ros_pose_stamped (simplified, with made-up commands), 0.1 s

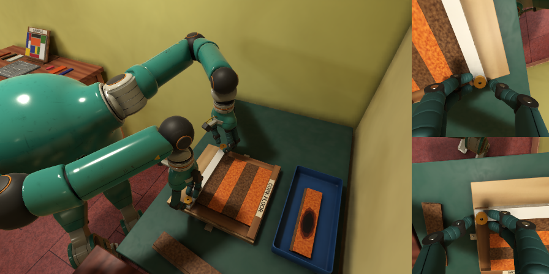R 361 279 42, 0 -1 -100, -53 85 -1, 27, tips 0 -22 145, 12 21 147, -12 21 147. L 234 475 42, -1 -1 -100, -98 -19 1, 27, tips 0 23 146, 12 -21 146, -12 -22 146. Base. Camera 700 172 585, -66 34 -68, 49 87 -5
right_pose: {position: {x: 0.3607, y: 0.2790, z: 0.0423}, orientation: {x: -0.273, y: 0.962, z: -0.003, w: 0.000}}
right_gripper: {position: 0.0268}
right_thumb: {thumb_x: 0.0000, thumb_y: -0.0225, thumb_z: 0.1453}
right_index: {index_x: 0.0115, index_y: 0.0214, index_z: 0.1468}
right_middle: {middle_x: -0.0115, middle_y: 0.0215, middle_z: 0.1467}
left_pose: {position: {x: 0.2337, y: 0.4745, z: 0.0420}, orientation: {x: 0.772, y: -0.636, z: -0.001, w: 0.005}}
left_gripper: {position: 0.0274}
left_thumb: {thumb_x: 0.0000, thumb_y: 0.0232, thumb_z: 0.1457}
left_index: {index_x: 0.0115, index_y: -0.0212, index_z: 0.1463}
left_middle: {middle_x: -0.0115, middle_y: -0.0215, middle_z: 0.1464}
base: {forward: 0.0000, left: 0.0000, turn_left: 0.000}

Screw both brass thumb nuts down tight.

right_pose: {position: {x: 0.3604, y: 0.2800, z: 0.0423}, orientation: {x: -0.509, y: 0.861, z: -0.003, w: 0.001}}
right_gripper: {position: 0.0270}
right_thumb: {thumb_x: 0.0000, thumb_y: -0.0219, thumb_z: 0.1452}
right_index: {index_x: 0.0115, index_y: 0.0214, index_z: 0.1469}
right_middle: {middle_x: -0.0115, middle_y: 0.0209, middle_z: 0.1467}
left_pose: {position: {x: 0.2341, y: 0.4736, z: 0.0420}, orientation: {x: 0.908, y: -0.418, z: 0.000, w: 0.005}}
left_gripper: {position: 0.0272}
left_thumb: {thumb_x: 0.0000, thumb_y: 0.0231, thumb_z: 0.1457}
left_index: {index_x: 0.0115, index_y: -0.0213, index_z: 0.1462}
left_middle: {middle_x: -0.0115, middle_y: -0.0216, middle_z: 0.1464}
base: {forward: 0.0000, left: 0.0001, turn_left: 0.000}
